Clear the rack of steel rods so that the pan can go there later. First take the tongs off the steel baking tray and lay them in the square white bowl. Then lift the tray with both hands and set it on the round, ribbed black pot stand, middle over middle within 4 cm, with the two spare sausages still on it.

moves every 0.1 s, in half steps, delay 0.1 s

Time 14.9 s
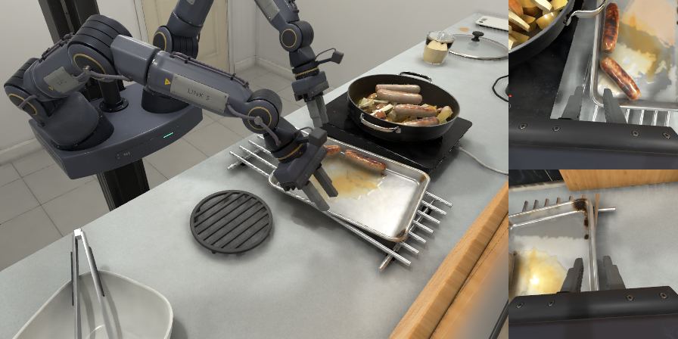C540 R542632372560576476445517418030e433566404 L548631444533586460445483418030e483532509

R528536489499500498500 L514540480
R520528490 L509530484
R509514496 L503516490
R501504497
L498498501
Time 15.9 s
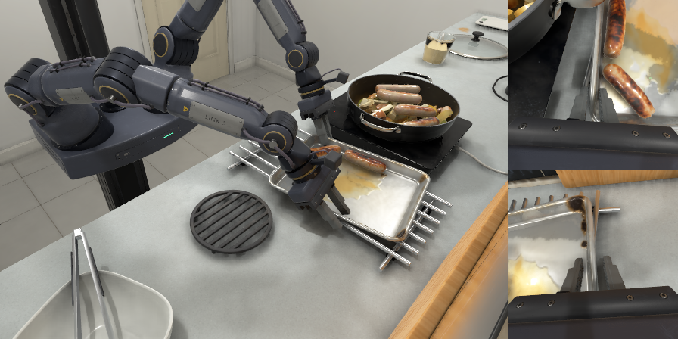C540 R549640370561576475445517418030e439578404 L551641439533585459445482418013e490537503

hold
L498498501
hold
hold
hold
R497492499 L498490501
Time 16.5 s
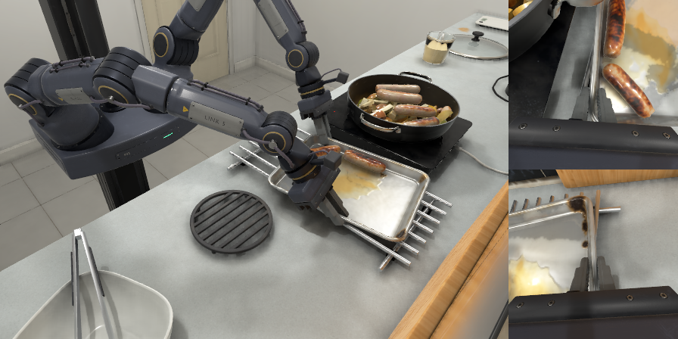C540 R549640370561575476446518418012e439578404 L551641439533585459445481418012e490537503

R497482499 L498482501
R495470498 L496470500
R490462497 L494464500
R486464497 L489466500
R485470495 L489470498503500497500
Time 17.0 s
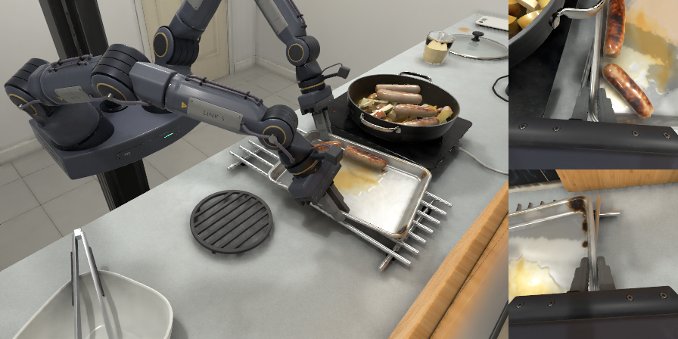C540 R548635369561576476445518418012e437575404 L551635438532585459445481418012e487535505

L491482499
R495494498
hold
hold
R496496500
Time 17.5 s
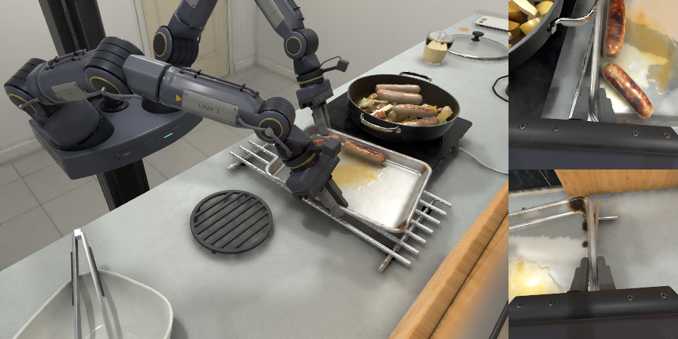C540 R547632369561576477446518418012e436573403 L549633438533585459445482418012e485534505

hold
hold
R496496500
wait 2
R481496495 L483498496503500497500
R463496486 L465498488
R445496478496500501500 L447496480
R434498474496500501500 L435496476
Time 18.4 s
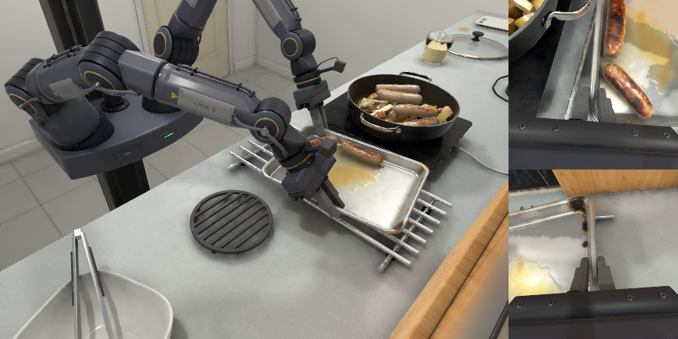C540 R542632367561575476445518418012e431567401 L545633436533585459445482418012e482532503

R422498470 L425498471503500497500
R412498465 L414498466
R409498464 L409498464
R407498463 L407498465
R409498464 L409498464
